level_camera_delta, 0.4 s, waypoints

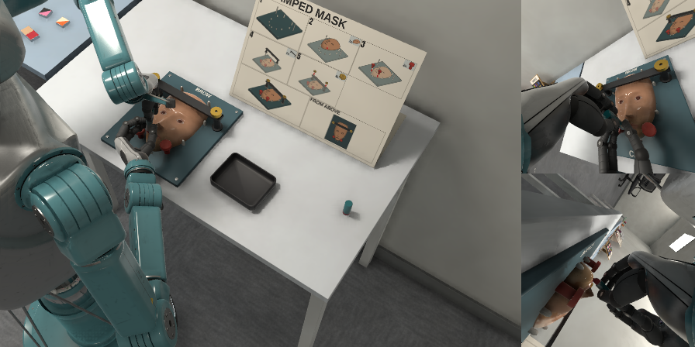R -244 1075 811, 41 12 91, -91 -1 41, 10, tips 16 36 123, 23 62 125, 6 60 125. L -234 1036 824, -3 100 -7, -2 -7 -100, 8, tips 14 -31 124, 24 -53 125, 5 -56 125. Base. Camera 1154, 1 84 54, 100 -2 0

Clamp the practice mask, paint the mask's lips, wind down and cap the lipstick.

R510499494500500500490t501510497i499489497m500494497 L508499494500500500492t500485495i499504498m500510495 B500500500
